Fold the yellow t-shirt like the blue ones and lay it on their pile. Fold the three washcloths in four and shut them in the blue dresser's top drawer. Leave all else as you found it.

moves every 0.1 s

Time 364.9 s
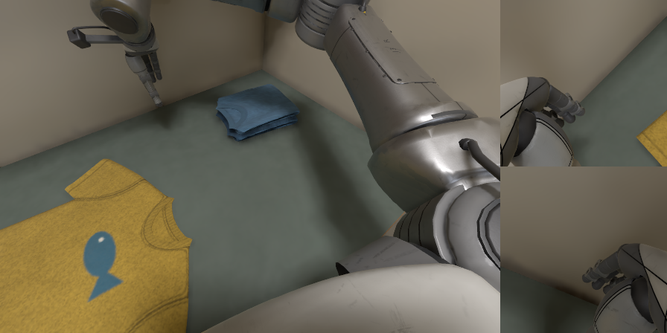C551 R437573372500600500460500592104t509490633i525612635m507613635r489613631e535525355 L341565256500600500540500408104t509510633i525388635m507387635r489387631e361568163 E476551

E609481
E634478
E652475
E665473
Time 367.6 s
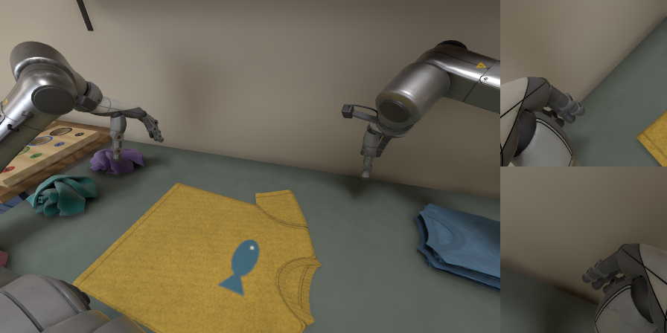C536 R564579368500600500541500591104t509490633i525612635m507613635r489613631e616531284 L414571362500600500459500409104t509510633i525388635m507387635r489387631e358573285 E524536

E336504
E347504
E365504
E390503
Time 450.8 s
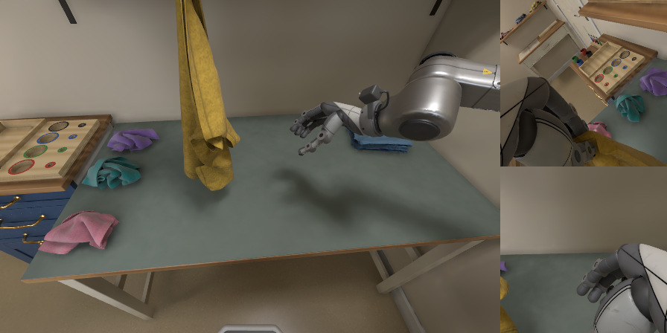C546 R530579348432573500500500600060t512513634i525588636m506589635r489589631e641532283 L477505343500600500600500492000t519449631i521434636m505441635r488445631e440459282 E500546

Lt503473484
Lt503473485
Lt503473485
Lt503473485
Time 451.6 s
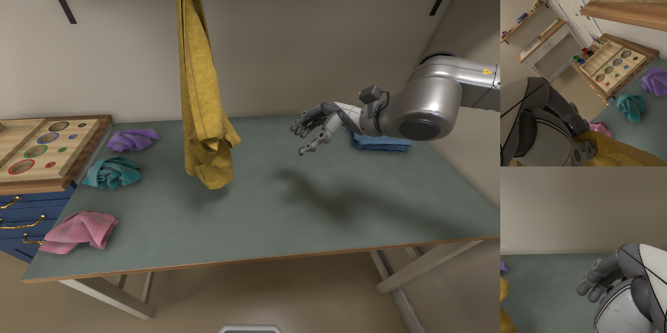C546 R530579348432573500500500600060t512513634i525588636m506589635r489589631e641532283 L477505343500600500600500492000t519449631i523434636m505441635r488445631e441459282 E500546

Lt503473484
Lt503473484
Lt503473484
Lt503473484
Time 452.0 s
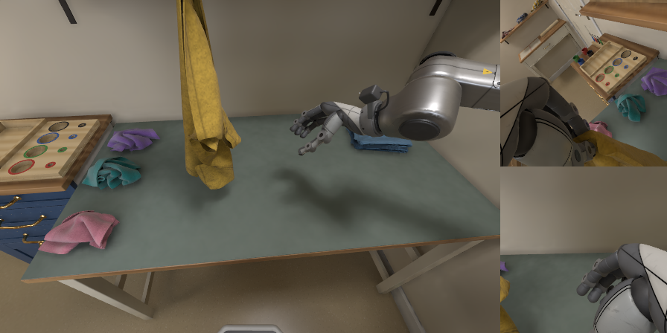C546 R530579348432573500500500600060t512513634i525588636m506589635r489589631e641532283 L477505343500600500600500492000t519449631i523434636m505441635r488445631e441459282 E500546

Lt503473485
Lt503473485
Lt503473484
Lt503473484
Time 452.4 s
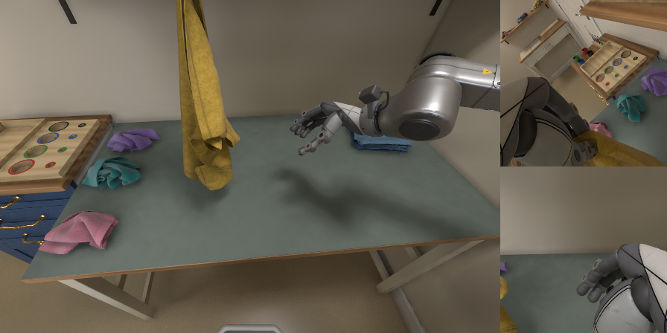C546 R530579348432573500500500600060t512513634i525588636m506589635r489589631e641532283 L477505343500600500600500492000t519449631i523434636m505441635r488445631e441459282 E500546

Lt503473484
Rt500501500 Lt503473484
R493497495500500504500t500503500i500498500m500497500r500498500 Lt503473484
R483493489500500510500t501509499i500495499m500498500r500495500 Lt503473485
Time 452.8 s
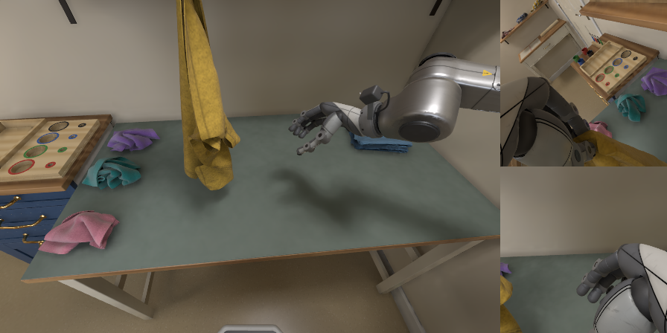C546 R528578347429570500500500600057t513514634i525587635m506588635r489588631e641532283 L477505343500600500600500492000t519449631i523434636m505441635r488445631e441459282 E500546

R476490486500501514500t500502500i500498500m500499500r500499500 Lt503473485
R473489484500501516500t500502500i500497500m500497500r500497500 Lt503473484
R474490484500500516500t500502500i500496500m500495500r500496500 Lt503473484
R474490485500500516500i500496500 Lt503473484
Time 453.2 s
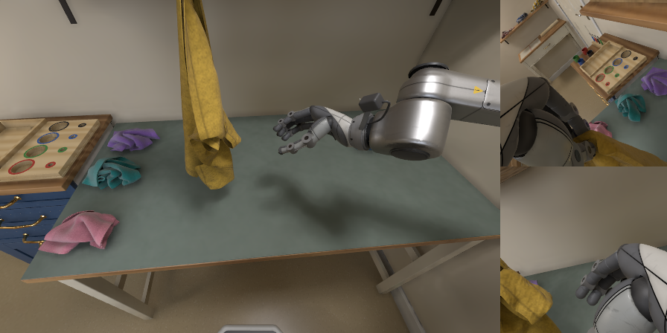C546 R517573341415552501501500600048t513519634i525582635m506584635r489583631e640538285 L477505343500600500600500492000t519449631i523434636m505441635r488445631e441459282 E500546

R474490485500500516500t501504500i500495500m500495500r500495500 Lt503473484
R473490484501500516500t500501500i500499500m500500501 Lt503473484
R480493488501500512500t501511498i499494499m500497499e492528510 Lt503473484
R490496494t500500501i500499500m500499500 Lt503473485e501500501
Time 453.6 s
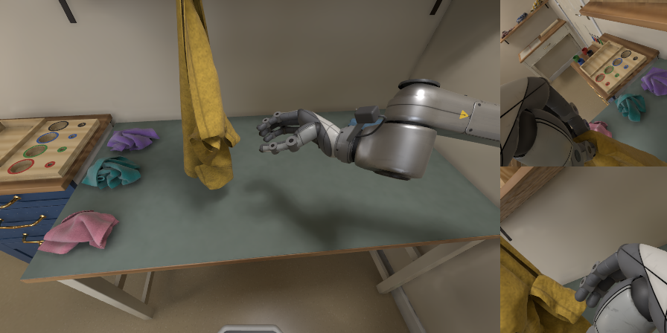C546 R508568336406535501501500600037t515526633i524577635m506580635r489579631e638550290 L477504343500600500600500492000t519449631i523434636m505441635r488445631e441459282 E500546

Rt500503500i500498500m500498500 Lt503473485
Rt501513497i500492498m500494499 Lt503473484
Rt500499500i500501500m500499500 Lt503473484
Lt503473484
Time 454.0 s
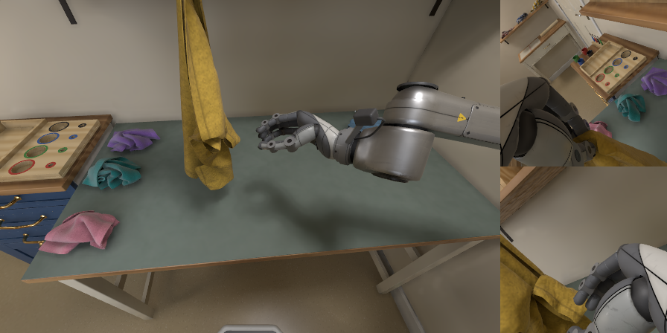C546 R507569336406534501501500600031t515529633i525575634m506577635r489579631e638551291 L477505343500600500600500492000t519449631i523434636m505441635r488445631e441459282 E500546

Lt503473484
R499499500 Lt503473484
Lt503473484
Lt503473485
Lt503473485
Lt503473484
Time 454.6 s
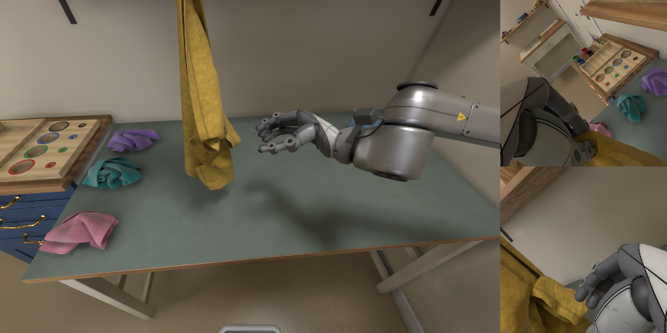C546 R508569336406535501501500600039t514523634i525578635m506579635r489579631e638551291 L477505343500600500600500492000t519449631i523434636m505441635r488445631e441459282 E500546

R498500498498501501500 Lt503473484
R496499496493502503500 Lt503473484
R495499493487503505500 Lt503473484
R494498492485504507500 Lt503473484
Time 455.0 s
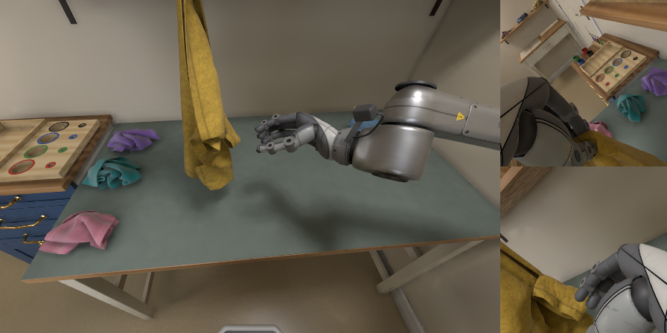C546 R507569335405532501503507600039t514523634i525578635m506579635r489579631e637552292 L477505343500600500600500492000t519449631i523434636m505441635r488445631e441459282 E500546

R494498492484504507500 Lt503473484
R494498492484504507500 Lt503473485
R494499492484504506500 Lt503473485
R494499492485504506500 Lt503473484
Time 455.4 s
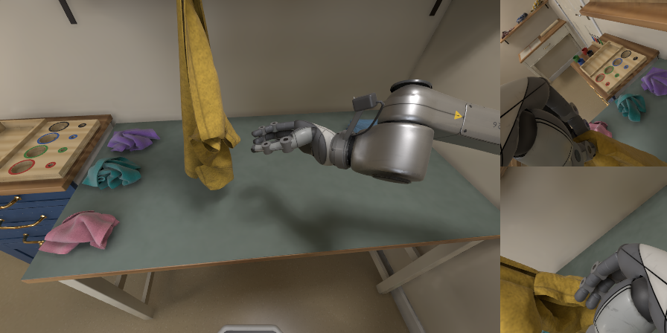C546 R504568332402520500507534594039t514523634i525578635m506579635r489579631e635555294 L477505343500600500600500492000t519449631i523434636m505441635r488445631e441459282 E500546

R495499492485504507500 Lt503473484
R494499491484503507500 Lt503473484
R494498491484503506500 Lt503473484
R494498492485504506500e495503506 Lt503473484
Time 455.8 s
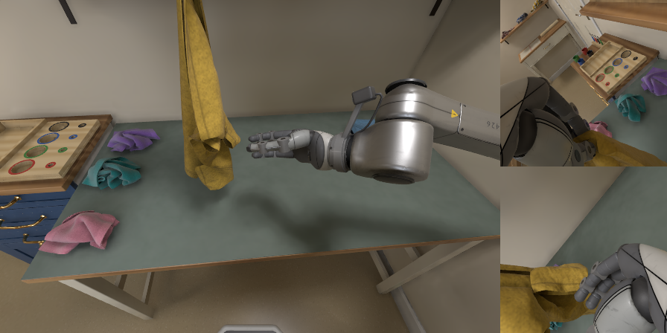C546 R503567329401511502508555583039t514523634i525578635m506579635r489579631e633558296 L477505343500600500600500492000t519449631i523434636m505441635r488445631e441459282 E500546

R494498491485504507500 Lt503473484
R494498491485504507500 Lt503473485
R494499491484503506500 Lt503473485
R494499491484503506500 Lt503473484
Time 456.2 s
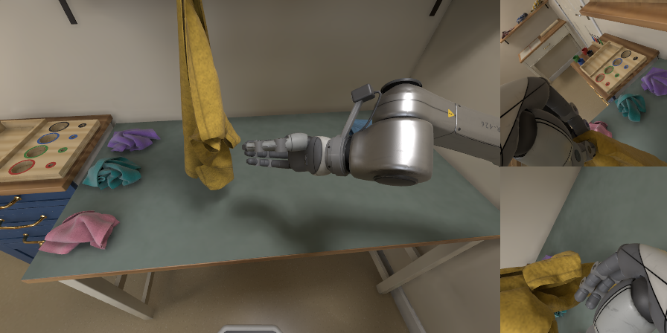C546 R500567326400502507506574567039t514523634i525578635m506579635r489579631e631561298 L477505343500600500600500492000t519449631i523434636m505441635r488445631e441459282 E500546

R494498492484504507500 Lt503473484
R494498491485504507500 Lt503473484
R494498491485504507500 Lt503473484
R494498491485504506500 Lt503473484
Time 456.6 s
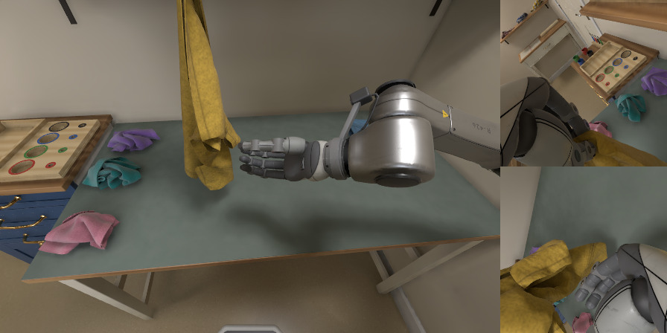C546 R499566323401494513501588548039t514523634i525578635m506579635r489579631e629565300 L477505343500600500600500492000t519449631i523434636m505441635r488445631e441459282 E500546

R493498491484503506500 Lt503473484
R493498491484503507500e495507504 Lt503473485
R494498492486503506500 Lt503473485
R496499495492502503500 Lt503473484
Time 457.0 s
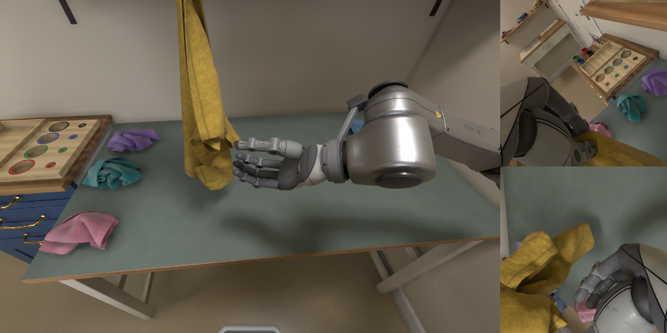C546 R496565320403488521494596527039t514523634i525578635m506579635r489579631e626568303 L477505343500600500600500492000t519449631i523434636m505441635r488445631e441459281 E500546

R498499497 Lt503473484
Lt503473484
Lt503473484
Lt503473484
Ri500501500 Lt503473484
R494500501r500498500 Lt503473485
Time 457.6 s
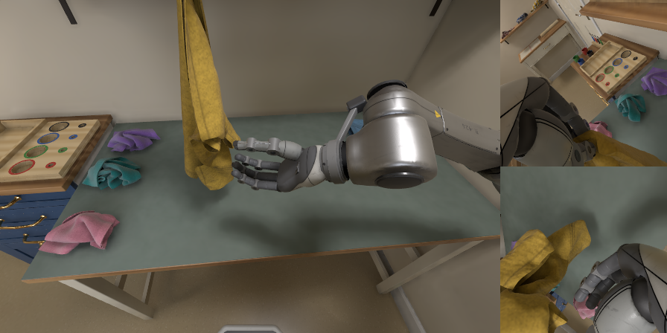C546 R496565319403488521493597525039t514523634i525578635m506579635r489579631e626568303 L477505343500600500600500492000t519449631i523434636m505441635r488445631e441459282 E500546

R486500503t500508499i500497500m500498500r500496500 Lt503473485
R480499505t500501500i500499500m500499500r500498500 Lt503473484
R479499505t500502500i500497500m500496500r500497500 Lt503473484
R481499505t500501500i500496500m500496500r500497500 Lt503473484
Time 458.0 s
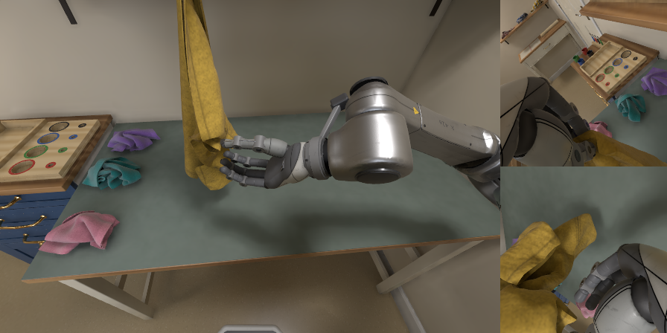C546 R489565322403488521493597525035t515526634i525577635m506577635r489576631e618570309 L477505343500600500600500492000t519449631i523434636m505441635r488445631e441459281 E500546

R483499504t500503500m500496500r500497500 Lt503473484
R485499503i500496500m500496500r500497500 Lt503473484
R487499502t500503500i500499500m500499500 Lt503473484
R491500501t501514497i499492499m500496499r500495500 Lt503473485
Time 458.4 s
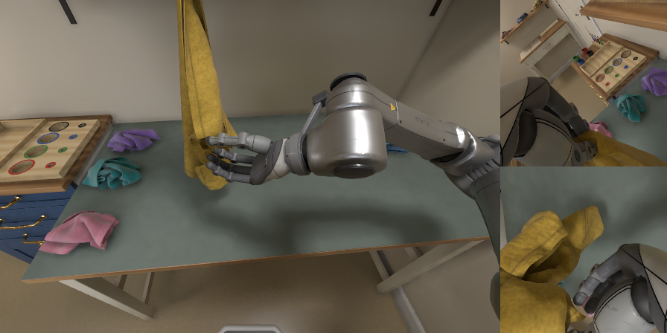C546 R483565324403488521493597525027t515529634i525572635m506572635r489572631e611571314 L477505343500600500600500492000t519449631i523434636m505441635r488445631e441459281 E500546

Rt503528490i499485495m500492497 Lt503473485
Rt503531487i498482494m500490496r500496500 Lt503473484
Rt498488504i501506502m500503502r500501500 Lt503473484
Rt497484506m500506503r500501500 Lt503473484
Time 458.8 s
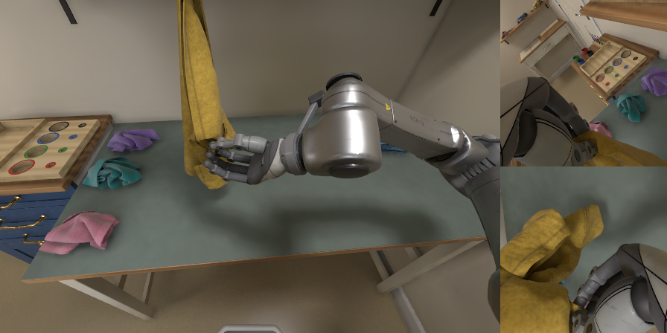C546 R482565324403488521493597525001t518547629i524563633m506565633r489568631e610571315 L477505343500600500600500492000t519449631i523434636m505441635r488445631e441459281 E500546

Rt498495503i500501501m500502502r500497500 Lt503473484
R499499499t501518494i499488497m500493498r500494500 Lt503473484
Rt504533485i498480493m500488496 Lt503473484
Rt503529485i498483493m500489496r500496500 Lt503473485
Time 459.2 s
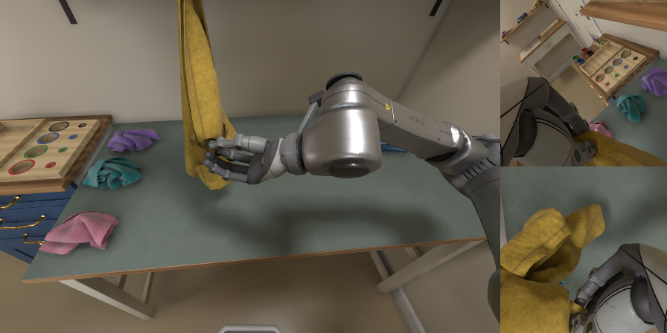C546 R482565324403488521493597525000t518547630i524562634m506563633r489564631e610571315 L477505343500600500600500492000t519449631i523434636m505441635r488445631e441459281 E500546

Rt502524487i498484493 Lt503473485
Rt502523488i497482493r500498500 Lt503473484
Rt502523488m500497500r500498500 Lt503473484
Rt502523488i497480492m499497500r500497500 Lt503473484
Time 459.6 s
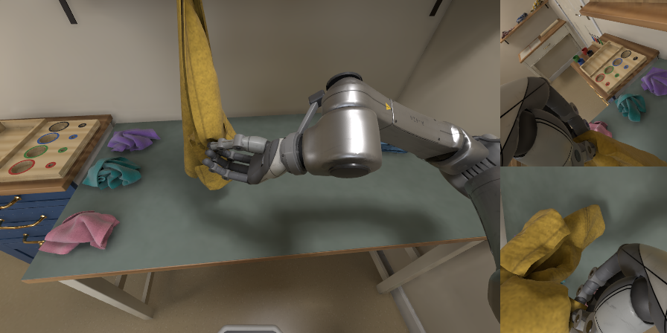C546 R482565324403488521493597525000t519551629i524564635m506557631r489561631e610571315 L477505343500600500600500492000t519449631i523434636m505441635r488445631e441459281 E500546

Rt502523488i498478491m499496499 Lt503473484
Rt502523487r500498500 Lt503473484
Rt502523488i496477491m500497499r500498500 Lt503473484
Rt502522488 Lt503473485
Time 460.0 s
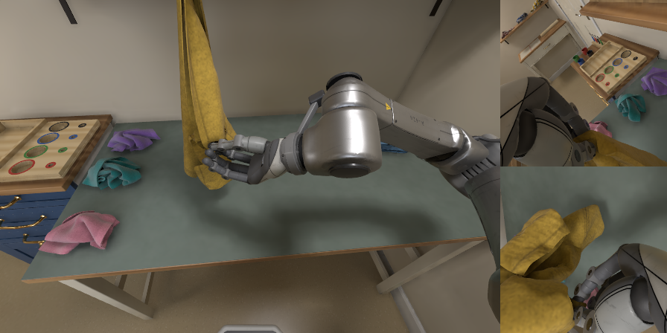C546 R482565324403488521493597525000t520554629i526565635m506554631r489558632e610571315 L477505343500600500600500492000t519449631i523434636m505441635r488445631e441459281 E500546

Rt502521488i496476490m500497499 Lt503473485
Rt502521488i501474489r500499500 Lt503473484
Rt501520488i498473489 Lt503473484
Rt501519489i490479491m500498499r500498500 Lt503473484
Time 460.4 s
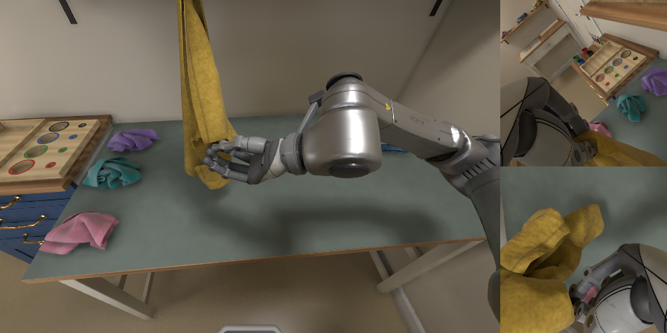C546 R482565324403488521493597525000t521559627i533560634m506552630r489557632e610571315 L477505343500600500600500492000t519449631i523434636m505441635r488445631e441459281 E500546

Rt501517490i489482492 Lt503473484
Rt501517491i490480492m500498500 Lt503473484
Rt501516491i492477490r500499500 Lt503473484
Rt501517490i490477490m500498500 Lt503473485
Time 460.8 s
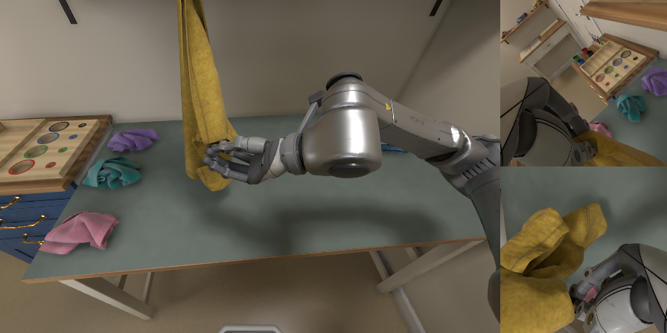C546 R482565324403488521493597525000t521560627i534561635m506551631r489555632e610571315 L477505343500600500600500492000t519449631i523434636m505441635r488445631e441459281 E500546

Rt501517490m500497500r500498500 Lt503473485
Rt501517490i489477490m500498499 Lt503473484
Rt501517489i493473488 Lt503473484
Rt501517489m500499499 Lt503473484
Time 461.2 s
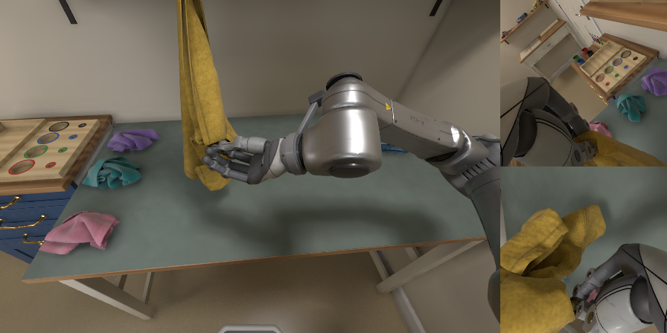C546 R482565324403488521493597525000t521561627i529565637m506549630r489553632e610571315 L477505343500600500600500492000t519449631i523434636m505441635r488445631e441459281 E500546

Rt501517490i492472488 Lt503473484
Rt501517490 Lt503473484
Rt501517490 Lt503473484
Rt501517489 Lt503473484
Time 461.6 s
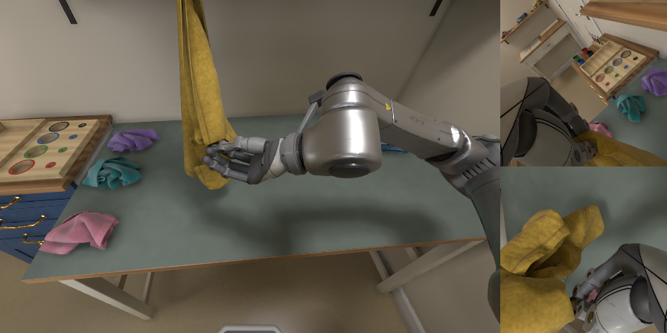C546 R482565324403488521493597525000t521561627i529565637m506549630r489553632e610571315 L477505343500600500600500492000t519449631i523434636m505441635r488445631e441459281 E500546

Rt501517489 Lt503473485
Rt501518489 Lt503473485
Rt501518489 Lt503473484
Rt501517489 Lt503473484
Rt501517489 Lt503473484
Rt501517489 Lt503473484
Rt501518489 Lt503473484
Rt501518489 Lt503473484
Rt501517489 Lt503473484
Rt501517489 Lt503473485
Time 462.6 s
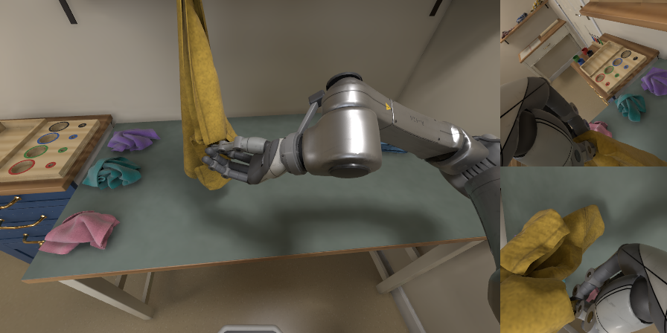C546 R482565324403488521493597525000t521561627i529565637m506549630r489553632e610571315 L477505343500600500600500492000t519449631i523434636m505441635r488445631e441459281 E500546

R504497501503497498500t501517489m500499500 L497499499501503500500t503473485
R511493505506494494500t501518489 L494500499501508500500t503473484
R515490508508492492500t501517489 L493500499500512500500t503473484
R516489509509491491500t501518489r500499500 L492500499500513500500t503473484
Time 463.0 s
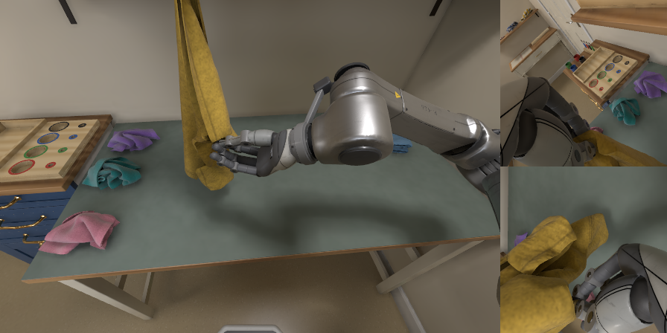C546 R486563326401494513498595532000t521561627i529565637m506548630r489553632e616565312 L476505344500600500598500482000t519449631i523434636m505441635r488445631e437458280 E500546

R516489509509491491500t501518489 L492500499500513500500t503473484
R515488508509490492500t501517489 L493500499500513500500t503473485
R514488507509490492500t501517489 L493501499500512500500t503473485
R514488507509491492500t501517489 L493501498500512500500t503473484
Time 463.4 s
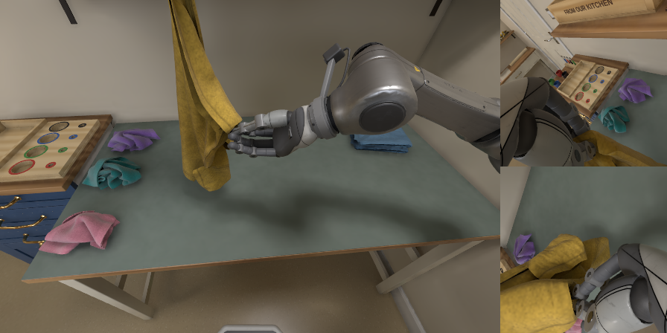C546 R493560329400504501504591542000t521561627i529565637m506548630r489552632e622558309 L473506344500600500594500465000t519449631i523434636m505441635r488445631e431458278 E500546

R514488506509491491500t501517489 L493501498500512500500t503473484
R513487506509491491500t501517489 L494501499501513499500t503473484
R513487506509491491500t501517490 L495501498501513499500t503473485
R513488505509491492500t501517490 L494501498500512500500t503473485e487502496
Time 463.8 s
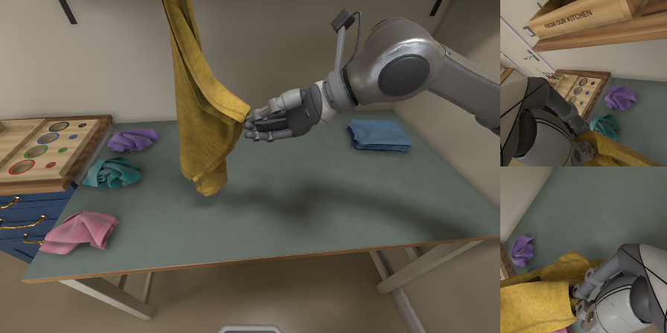C546 R500555332403520488510582556000t521561627i529565637m506548630r489552631e625552307 L471507344500600501584500446000t519449631i523434636m505441635r488445631e423459276 E500546

R512487504509491492500t501517489 L495501498500512500500t503473485e488502496
R512487503509491491500t501517489 L497501498500513500500t503473484
R511487503509491491500t501517489 L497501498500513500500t503473484
R511486503509491491500t501517489 L496501498500512500500t503473484
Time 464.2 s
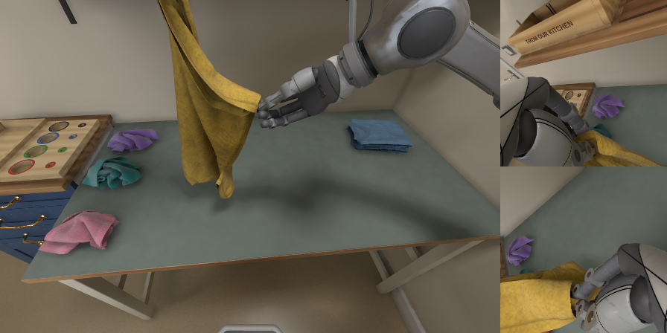C546 R506550333409534479511573568000t521561627i529566637m506548630r489552631e625547306 L470507344500600500573500432000t519449631i523434636m505441635r488445631e417459275 E500546

R511485503508491491500t501517489 L496502498500512500500t503473484
R511485502508490491500t501517489 L496502498501512499500t503473485
R510485502509490492500t501517489 L497503497500513499500t503473485
R510484502509491492500t501517489 L497502497500513500500t503473484
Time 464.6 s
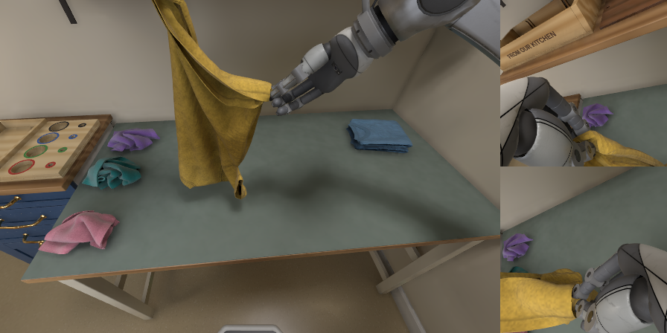C546 R511544335418549471510562578000t521562627i530566637m506548630r489552631e625541306 L469509343500600500559500419000t519449631i523434636m505441635r488445631e410461274 E500546

R510484501509491491500t501517489 L497502497500512500500t503473484
R510484501509491491500t501517489 L497503497500512500500t503473484
R510485501509491491500t501517489 L497503497500513499500t503473485e486506498
R510485501509491491500t501517489 L497503497500513499500t503473485
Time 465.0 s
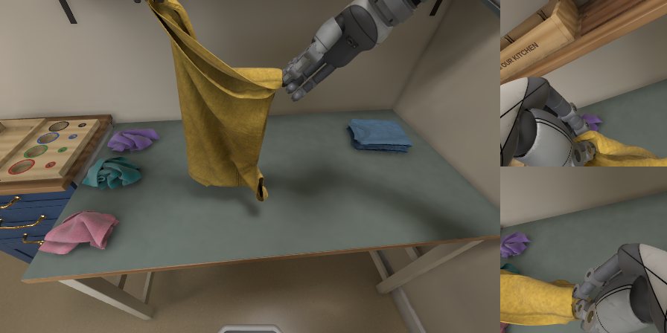C546 R517538335429563468506550586000t521562627i530566637m506548630r489552631e624535306 L468510342500600500543500410000t519449631i523434636m505441635r488445631e404464273 E500546

R509485500509491491500t501517489 L498502496500512500500t503473484
R508485499509491491500t501517489 L498503496500512500500t503473484
R507486498509491492500t501517489 L499503497501513500500t503473484
R507486498509491492500t501517489 L498503496500513500500t503473485
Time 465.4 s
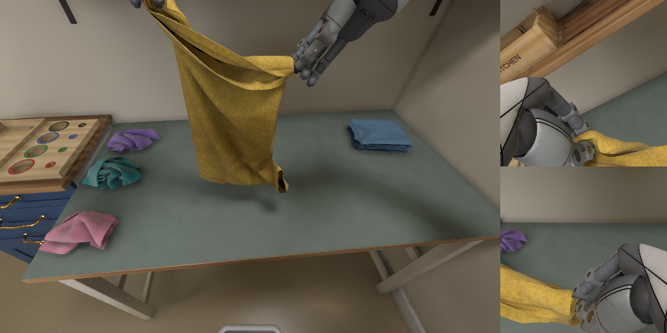C546 R521533336442575469500538592000t521562627i530566637m506548630r489552631e622529306 L467512342500600501525501403000t519449631i523434636m505441635r488445631e398467272 E500546

R506486498509491491500t501517489 L499502496500512499500t503473485
R506487497508491491500t501517489 L499502496500512499500t503473485
R506487497508491491500t501517489 L499502495500512500500t503473484
R506488497509491491500t501517489 L500501495500512500500t503473484
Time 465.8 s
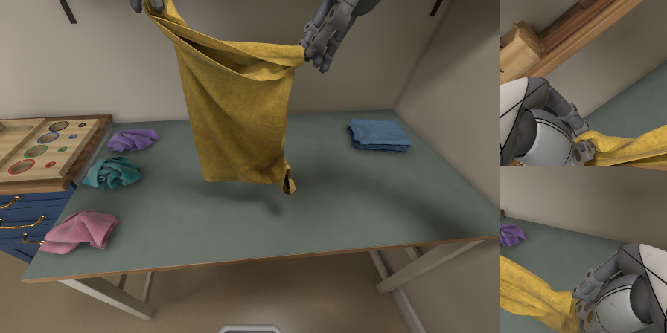C546 R525528335457586472491527596000t521562627i530566637m506548630r489552631e620524307 L467513340500600501507501400000t519448631i523434637m505441635r488445631e392471272 E500546

R505488496509490491500t501517489 L501502494500512500500t503473484
R505488496509490491500t501517489 L502502494500512500500t503473484e491506500
R505488497509491491500t501517489 L502502494500512500500t503473484
R505488496509491491500t501517489 L502502494500512499500t503473485
